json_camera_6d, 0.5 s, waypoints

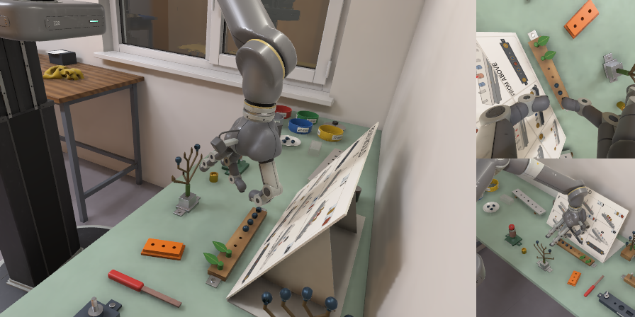R 19 76 663, -10 88 46, -61 -42 67, 19, tips 0 -22 157, 30 124 157, 0 20 160, -30 124 157. Camera 494, 9 -88 -46
{"arm": {"position": [0.019, 0.076, 0.663], "rotation": [-0.784, 0.214, -0.582, -0.612, -0.422, 0.669], "gripper": 0.019, "thumb": [0.000, -0.022, 0.157], "index": [0.030, 0.124, 0.157], "middle": [0.000, 0.020, 0.160], "ring": [-0.030, 0.124, 0.157]}}

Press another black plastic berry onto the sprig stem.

{"arm": {"position": [0.019, 0.152, 0.716], "rotation": [-0.785, 0.220, -0.579, -0.613, -0.413, 0.674], "gripper": 0.019, "thumb": [0.000, -0.022, 0.157], "index": [0.030, 0.124, 0.157], "middle": [0.000, 0.020, 0.160], "ring": [-0.030, 0.125, 0.157]}}
